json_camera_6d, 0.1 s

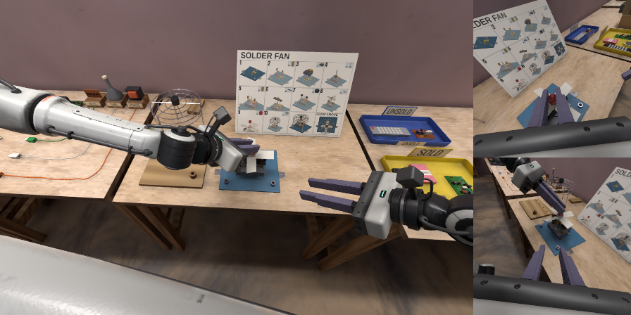R 181 78 480, -63 -5 77, 64 -60 48, 34. L 44 -33 560, 59 -7 80, 68 57 -45, 17. Base. Head 13 51. Camera 561, 0 -63 -78
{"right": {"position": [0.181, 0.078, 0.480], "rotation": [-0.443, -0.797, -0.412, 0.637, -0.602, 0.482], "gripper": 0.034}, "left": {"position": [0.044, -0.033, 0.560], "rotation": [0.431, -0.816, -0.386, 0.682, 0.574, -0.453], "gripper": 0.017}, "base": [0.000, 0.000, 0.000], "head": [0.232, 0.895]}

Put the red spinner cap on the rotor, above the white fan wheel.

{"right": {"position": [0.181, 0.078, 0.480], "rotation": [-0.443, -0.797, -0.412, 0.636, -0.603, 0.482], "gripper": 0.034}, "left": {"position": [0.044, -0.031, 0.562], "rotation": [0.432, -0.815, -0.386, 0.681, 0.575, -0.453], "gripper": 0.000}, "base": [0.000, 0.000, 0.000], "head": [0.230, 0.894]}
